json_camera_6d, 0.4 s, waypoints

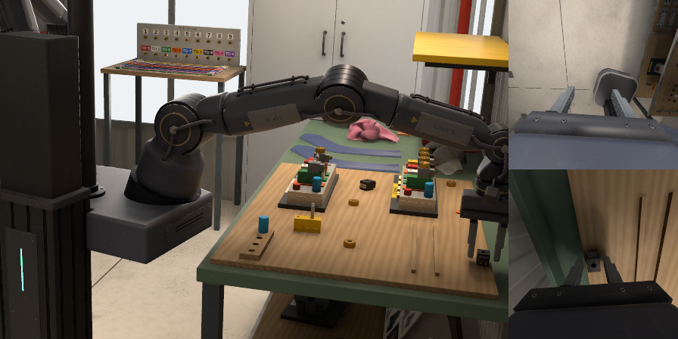R 456 165 1436, -5 96 27, -96 -12 24, 38. L -523 -177 2005, -5 96 27, 96 12 -25, 70. Base. Camera 562, 4 -96 -27
{"right": {"position": [0.456, 0.165, 1.436], "rotation": [-0.267, 0.251, -0.931, -0.962, -0.119, 0.244], "gripper": 0.038}, "left": {"position": [-0.523, -0.177, 2.005], "rotation": [0.274, -0.249, 0.929, 0.960, 0.123, -0.251], "gripper": 0.070}, "base": [0.000, 0.000, 0.000]}

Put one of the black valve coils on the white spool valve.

{"right": {"position": [0.456, 0.165, 1.436], "rotation": [-0.267, 0.255, -0.929, -0.963, -0.114, 0.245], "gripper": 0.016}, "left": {"position": [-0.523, -0.177, 2.006], "rotation": [0.274, -0.249, 0.929, 0.960, 0.123, -0.251], "gripper": 0.070}, "base": [0.000, 0.000, 0.000]}
